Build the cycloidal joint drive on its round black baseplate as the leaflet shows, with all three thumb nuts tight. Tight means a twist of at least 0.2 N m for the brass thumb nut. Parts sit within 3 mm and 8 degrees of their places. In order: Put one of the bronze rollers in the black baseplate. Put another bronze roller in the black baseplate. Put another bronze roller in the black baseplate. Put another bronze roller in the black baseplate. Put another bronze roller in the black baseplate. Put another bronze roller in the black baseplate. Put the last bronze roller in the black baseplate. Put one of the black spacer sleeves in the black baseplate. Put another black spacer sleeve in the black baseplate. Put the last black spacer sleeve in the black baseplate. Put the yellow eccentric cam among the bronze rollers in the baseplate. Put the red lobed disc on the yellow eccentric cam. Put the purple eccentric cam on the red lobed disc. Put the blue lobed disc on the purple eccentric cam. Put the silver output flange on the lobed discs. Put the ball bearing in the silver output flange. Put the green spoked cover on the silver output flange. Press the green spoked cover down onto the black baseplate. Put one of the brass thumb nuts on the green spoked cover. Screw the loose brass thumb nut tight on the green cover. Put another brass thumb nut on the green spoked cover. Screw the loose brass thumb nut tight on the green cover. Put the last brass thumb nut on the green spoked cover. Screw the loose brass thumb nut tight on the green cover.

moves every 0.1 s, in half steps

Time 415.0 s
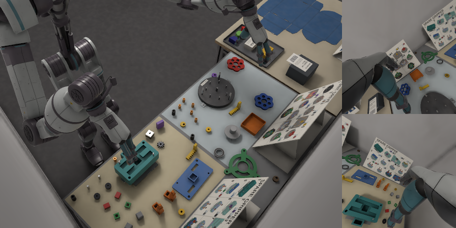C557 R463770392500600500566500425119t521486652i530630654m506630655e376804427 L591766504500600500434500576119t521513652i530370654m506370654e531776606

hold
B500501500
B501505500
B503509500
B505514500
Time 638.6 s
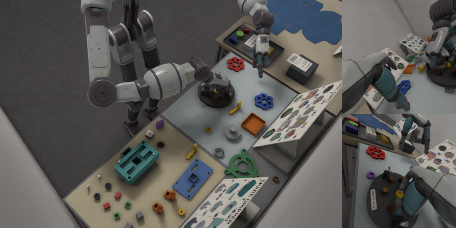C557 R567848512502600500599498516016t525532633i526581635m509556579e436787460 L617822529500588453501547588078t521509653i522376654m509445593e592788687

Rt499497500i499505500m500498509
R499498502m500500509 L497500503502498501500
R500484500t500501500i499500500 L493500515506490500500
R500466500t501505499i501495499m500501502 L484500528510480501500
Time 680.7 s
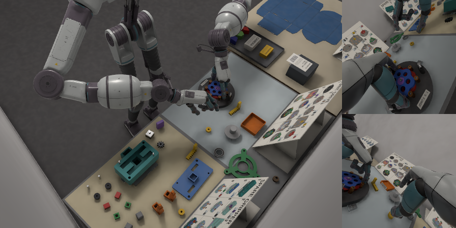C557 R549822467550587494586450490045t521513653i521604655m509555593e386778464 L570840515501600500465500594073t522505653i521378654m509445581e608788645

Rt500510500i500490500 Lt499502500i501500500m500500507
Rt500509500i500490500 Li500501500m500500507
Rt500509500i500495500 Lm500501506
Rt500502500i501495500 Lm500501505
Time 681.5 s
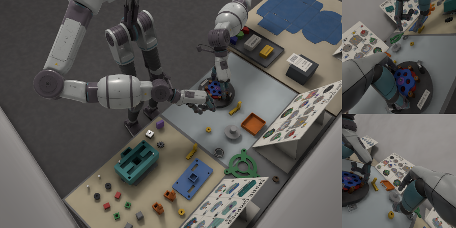C557 R549822467550587494586450490023t522527653i523587655m509555592e386778464 L570840515501600500465500594073t521506653i521378654m509446593e608788645

R508500496500500503500t500503500i500496499 L500484500
R516498493500502506500t499499500i499503500m500500501 L500466500
R521498491501502508500t500499500 L502448501497502500500
R519500490501502508500 L512438505491506498500
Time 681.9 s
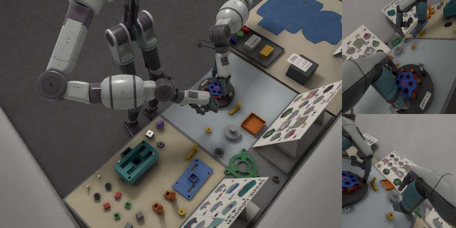C557 R551822466547588494588453489024t521527653i522588655m508554593e389778462 L570833515501600499465501594073t521506653i521378654m509446593e609786645

R524498487502502510500i500501500 L539438512484512494500e522448552
R530498486501502511500 L570448522477518494500e522428589
R537498484501502514500 L593468529471522494500e513422612
R538500482501502517500 L605488531468522494500e502424616
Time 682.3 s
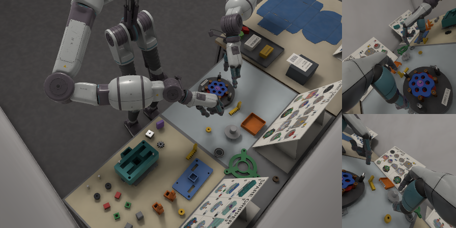C557 R558822462538592495591462487025t521527653i522589655m509554593e398776458 L585822519505598482479519596073t521506653i521378654m509446593e613774661

R542498481501502517500 L609500529467522496500
R545498478501502517500 L609502529469522497500
R545502478503504518500 L603506529470522498500
R545502478503504518500e569484483 L593504526472520500500
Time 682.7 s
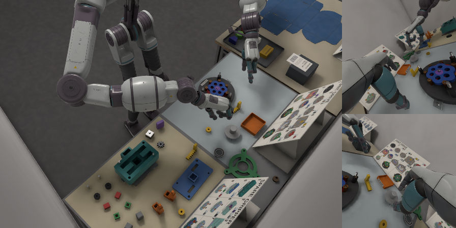C557 R567822457526596496595474484025t521527653i522589655m509554593e411774454 L606822523503592461495539592073t521506653i521378654m509446593e612759678

R534502484503502513500e552484488 L565502518480514502500
R522502490501500508500 L539502509489506501500
R511502493500502506500 L520502504494504500500
R509502492500502506500 L515502504494504500500
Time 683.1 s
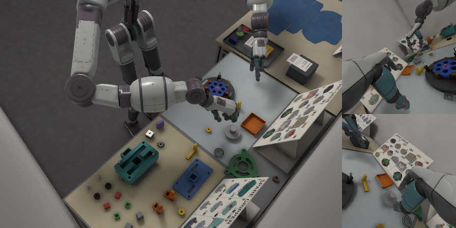C557 R571823455520598497597480483025t522527653i522589655m509555593e420771452 L614822525500588453500547588073t521506653i521378654m509446593e614751680

R514500493 L514498502494504500500
R515502494500500506500 L517502504496504502500
R518506491501502508500 L519502505497502500500
R526508488502502510500 L515498504
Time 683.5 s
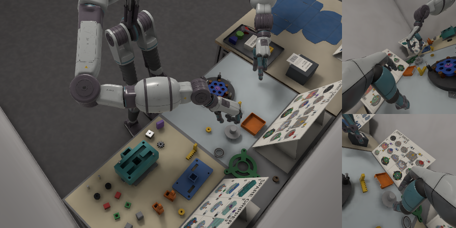C557 R574824453515599497597485482025t522527653i522589655m509554593e425771451 L617822526499587450501550587073t521506653i521378654m509446593e616743678

R530514486503502513500
R530518486501502514500 L500500500500500500500
R529518488501502514500
R521520491501502511500
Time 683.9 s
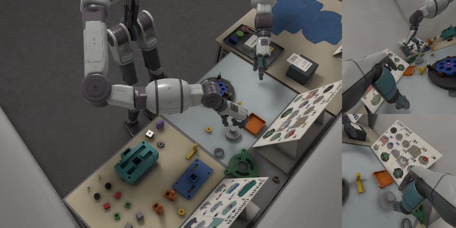C557 R579827451506600499598494481025t522527653i522589655m509555593e436770451 L617822526499587450501550587073t521506653i521378654m509446593e617742678

R512522495502502510500
R505520497501502508500
R505514497500502506500
R504508498
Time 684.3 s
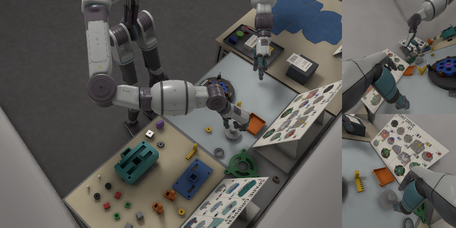C557 R581832450500600500598500480025t522527653i522589655m509555593e441770452 L617822526499587450501550587073t521506653i521378654m509446593e617742678

hold
hold
hold
R501504508
R501510517
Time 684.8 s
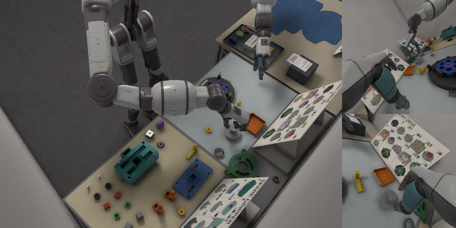C557 R581832451500600500598500480025t522527653i522589655m509555593e441771452 L617822526499587450501550587073t521506653i521378654m509446593e617742678

R503518515
R502520510
R500522506e504504501
R499524502
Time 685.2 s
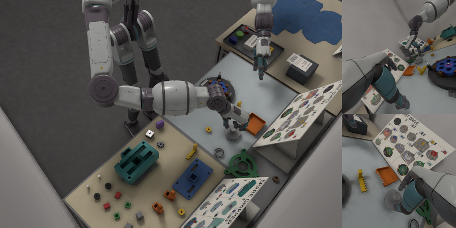C557 R582837453500600500598500480025t522527653i522589655m509555593e442773453 L617822526499587450501550587073t521506653i521378654m509446593e617742678

R498520499
R500516500
R501510498
R500508500
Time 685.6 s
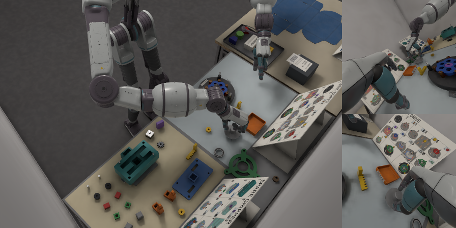C557 R582840453500600500598500480025t522527653i522589655m509555593e442774453 L617822526499587450501550587073t521506653i521378654m509446593e617742678

hold
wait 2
Rt500503500i500497500
Rt500506500i501494500
Rt500509500i501491500
